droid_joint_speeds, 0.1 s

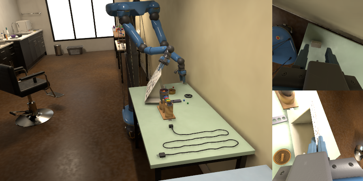R joints -13 34 66 -40 -107 41, 620 -230 269, 0 -64 -77, -61 -61 51, 7. L joints -9 28 45 -8 -71 83, 579 164 43, 5 13 -99, 95 -33 0, 48. Torso joints 833. Base. Camera 1969 -1553 886, -73 56 -40, 62 78 -5

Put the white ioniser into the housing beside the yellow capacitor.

[0.06, -0.26, 0.46, -0.03, 0.04, -0.40, 1.00, -0.01, -0.02, 0.04, 0.00, -0.02, 0.00, 0.49, 0.000, 0.000, 0.000, 0.00]
